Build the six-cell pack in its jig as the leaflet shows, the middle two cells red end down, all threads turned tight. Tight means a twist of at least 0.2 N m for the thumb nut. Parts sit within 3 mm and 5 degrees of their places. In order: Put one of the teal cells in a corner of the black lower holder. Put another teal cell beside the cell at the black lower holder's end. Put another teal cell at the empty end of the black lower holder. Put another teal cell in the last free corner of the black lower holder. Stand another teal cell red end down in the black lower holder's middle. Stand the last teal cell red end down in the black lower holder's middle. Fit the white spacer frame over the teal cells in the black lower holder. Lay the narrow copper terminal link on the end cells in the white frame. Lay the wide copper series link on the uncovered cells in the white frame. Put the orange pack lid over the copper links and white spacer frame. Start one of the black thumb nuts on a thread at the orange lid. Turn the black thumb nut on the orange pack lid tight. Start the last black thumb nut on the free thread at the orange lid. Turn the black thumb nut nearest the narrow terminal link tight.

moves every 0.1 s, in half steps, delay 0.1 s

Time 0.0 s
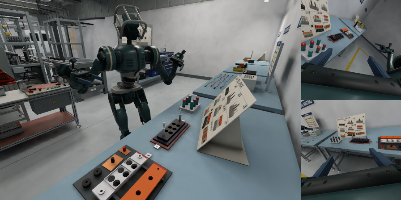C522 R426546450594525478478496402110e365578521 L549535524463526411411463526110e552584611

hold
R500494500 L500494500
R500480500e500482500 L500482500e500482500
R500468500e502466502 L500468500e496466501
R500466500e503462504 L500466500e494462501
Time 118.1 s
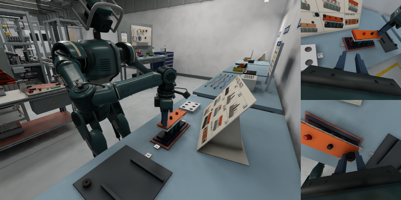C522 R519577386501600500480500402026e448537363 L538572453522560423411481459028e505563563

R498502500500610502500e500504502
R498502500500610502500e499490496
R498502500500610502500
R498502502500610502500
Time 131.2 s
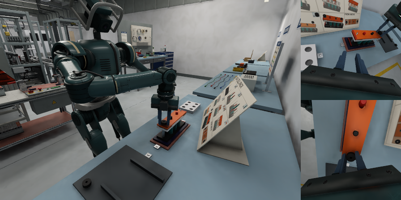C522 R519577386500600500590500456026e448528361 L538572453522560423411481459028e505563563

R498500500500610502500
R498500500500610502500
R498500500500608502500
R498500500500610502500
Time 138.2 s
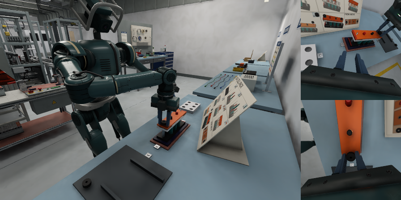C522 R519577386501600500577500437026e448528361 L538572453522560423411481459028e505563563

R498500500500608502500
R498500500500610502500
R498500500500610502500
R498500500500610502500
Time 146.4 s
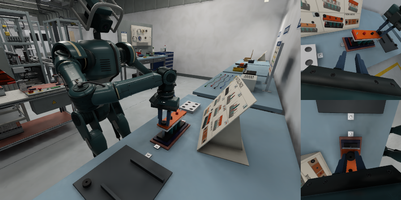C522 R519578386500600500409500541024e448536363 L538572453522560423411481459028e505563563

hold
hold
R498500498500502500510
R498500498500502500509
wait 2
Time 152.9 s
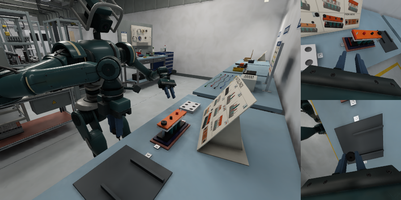C522 R479564355500600500586500448024e408524346 L538572453522560423411481459028e505563563

R579500573500412498500
R577502573502414500500
R576502571500416500500
R578500571500422498500
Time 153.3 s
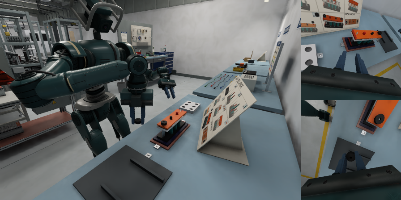C522 R496565371500600500599500512024e429526350 L538572453522560423411481459028e505563563

R579500573502430498500
R579500573502434500500
R576500571500438500500
R578498571500438498500
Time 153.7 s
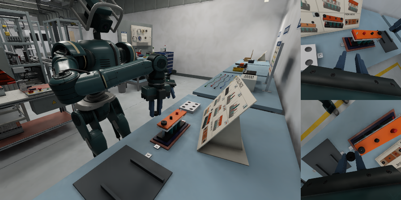C522 R513565387499600500579500561024e448525360 L538572453522560423411481459028e505563563

R578500571500438498500
R579500573500438498500
R577500573502438498500
R578500571502438498500
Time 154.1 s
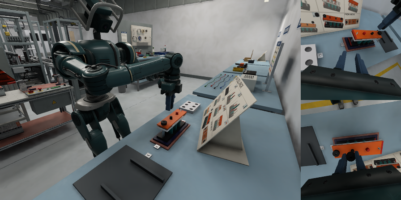C522 R531565403500600500542500591024e465522375 L538572453522560423411481459028e505563563

R576502569500440498500
R566508559500450498500
R549518546500462498500
R529524525500478498500
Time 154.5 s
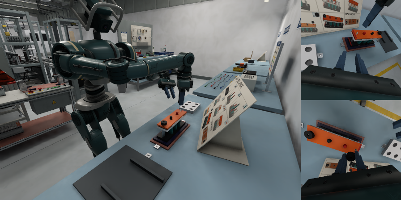C522 R546566417500600500502500600024e476519394 L538572453522560423411481459028e505563563

R512526508500492500500
R502520500
R500512498
R500506498
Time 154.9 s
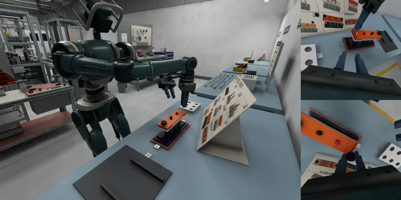C522 R548571419500600500495500600024e477521397 L538572453522560423411481459028e505563563

R500504500
hold
R500502500
hold
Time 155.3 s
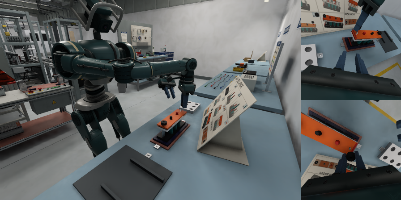C522 R548571419500600500495500600024e477521397 L538572453522560423411481459028e505563563

hold
hold
R492506499
R484510499500498498500
R486512499
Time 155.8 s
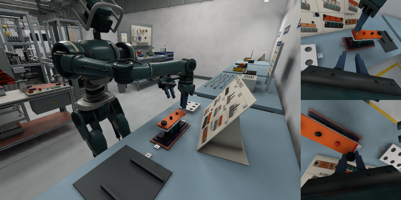C522 R546573419500600500495500600024e475523394 L538572453522560423411481459028e505563563

R489512498502500500500
R494514499
R498514500
R500514500
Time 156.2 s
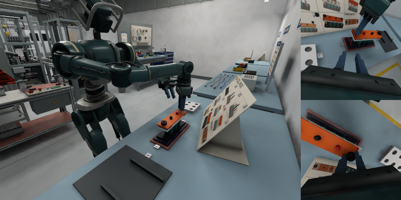C522 R545576419501600501495499600024e474524392 L538572453522560423411481459028e505563563

R500512500
R500508500
hold
hold
R500504500500548500500
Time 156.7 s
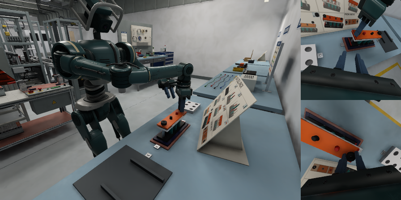C522 R545577419501600500495500600024e474525392 L538572453522560423411481459028e505563563

R500504500500594500500
R500504500500608502500
R500504500500610502500
R500504500500612502500
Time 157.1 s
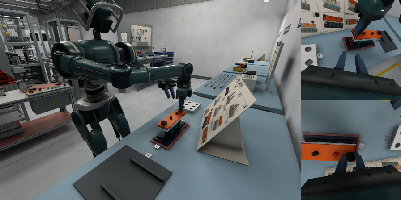C522 R545577419501600500556499583024e474526392 L538572453522560423411481459028e505563563

R500504500500610502500
R500504500500610502500
R500504500500612502500e499512504
R500504500500614502500
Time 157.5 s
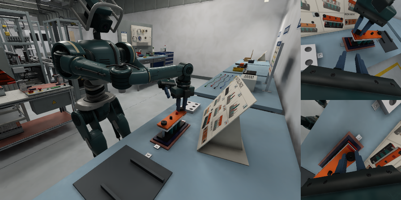C522 R545577419501600500599499514024e474527393 L538572453522560423411481459028e505563563

R500504500502612502500
R500504500502610502500
R500504500502610502500
R500504500502612502500e499514504
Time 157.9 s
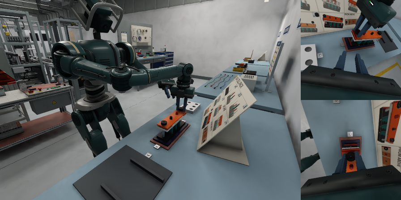C522 R545577419501600500583499445024e474528393 L538572453522560423411481459028e505563563

R500504500502612502500
R500502500502610502500
R500502500502612500500
R500502500502612500500
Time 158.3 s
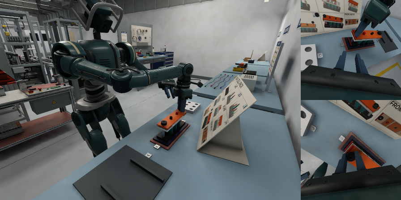C522 R545577419501600500504500400024e474531394 L538572453522560423411481459028e505563563

R500502500502612502500
R500502500502610502500e499516508
R500502500502610500500
R500502500500608500500
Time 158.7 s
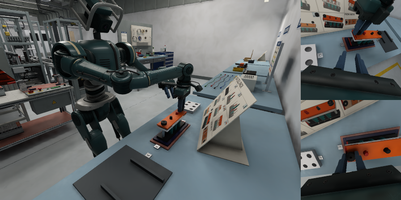C522 R545577419501600500428500431024e474533395 L538572453522560423411481459028e505563563

R500502500500608500500
R500502500502610500500
R500502500502610500500
R500502500500610500500
